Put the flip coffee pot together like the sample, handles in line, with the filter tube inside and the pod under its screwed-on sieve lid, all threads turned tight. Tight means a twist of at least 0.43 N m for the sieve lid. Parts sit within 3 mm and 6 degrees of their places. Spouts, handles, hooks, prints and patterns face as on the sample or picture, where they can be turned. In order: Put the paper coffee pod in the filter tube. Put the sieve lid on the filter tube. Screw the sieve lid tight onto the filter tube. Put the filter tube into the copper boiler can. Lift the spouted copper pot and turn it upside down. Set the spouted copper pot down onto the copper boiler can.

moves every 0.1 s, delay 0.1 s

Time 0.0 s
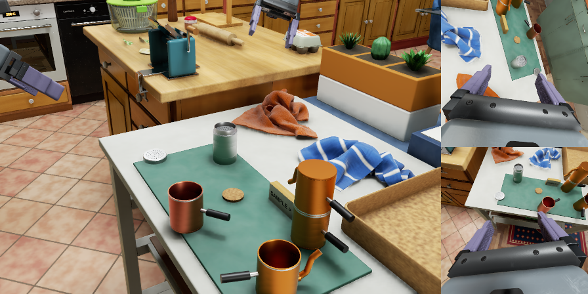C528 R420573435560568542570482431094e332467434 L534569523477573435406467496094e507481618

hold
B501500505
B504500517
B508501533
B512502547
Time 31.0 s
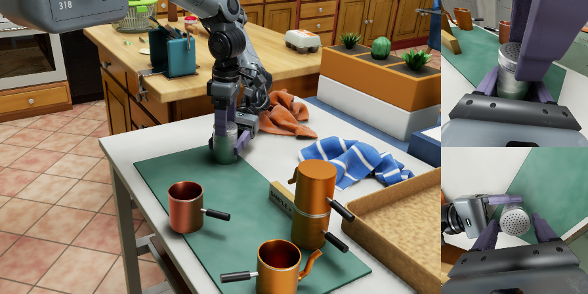C528 R505618490499600500491500400072e449512458 L503631487456524414411500546063e509574610

R500500500500446500500e500498501
R500500500500446500500e500500500
R500500500501446500500e500502499
R499500500501446500500e500500500
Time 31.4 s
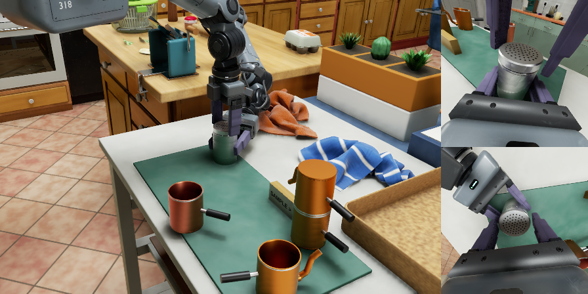C528 R505619491500600500568500427072e448512458 L503631487456524414411500546063e509574610

R500500500500446500500e500498501
R500500500500446500500e500500500
R500500500500447500500e500500500
R499500500500454500500e500499500
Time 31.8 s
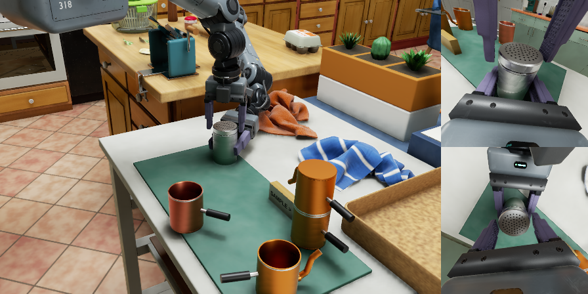C528 R505618490500600500600500491072e448512458 L503631487456524414411500546063e509574610

R499500501500464500500
R500500500500480500500
hold
hold
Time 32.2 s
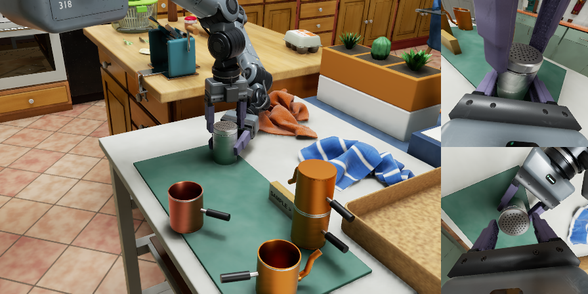C528 R505618490500600500594500534072e449510459 L503631487456524414411500546063e509574610

R499501501500500500480
hold
hold
R500500500
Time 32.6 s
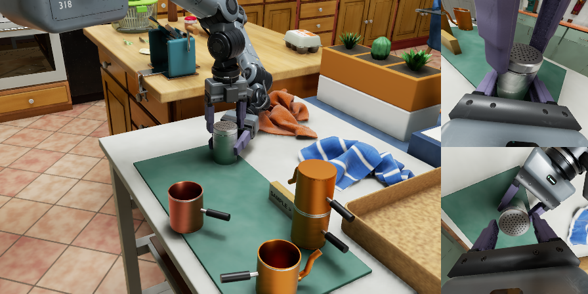C528 R505619491500600500594500534072e449510459 L503631487456524414411500546063e509574610

hold
hold
hold
hold
R500500500500520500500
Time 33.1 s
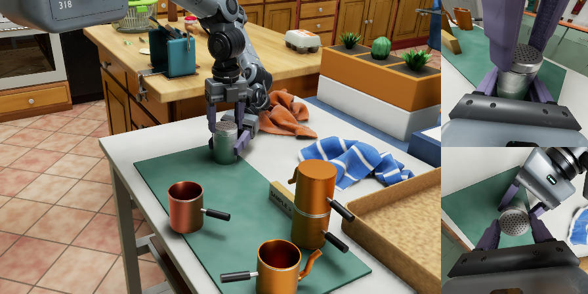C528 R505619491500600500594500534062e449510459 L503631487456524414411500546063e509574610

R500500500500541500500
R500500500500549500500
R500500500500552500500
R500500500500554500500
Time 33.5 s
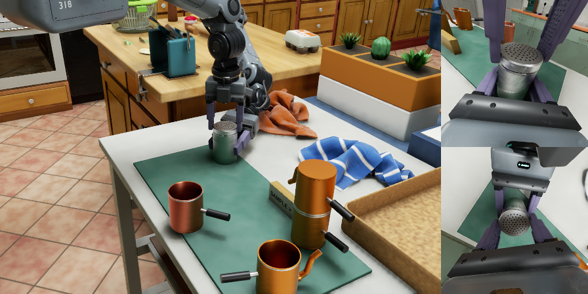C528 R505619491500600500597500475062e448515456 L503631487456524414411500546063e509574610

R500500500500555500500
R500500500500554500500
R500500500500554500500e499507497
R500500500500554500500e500499499
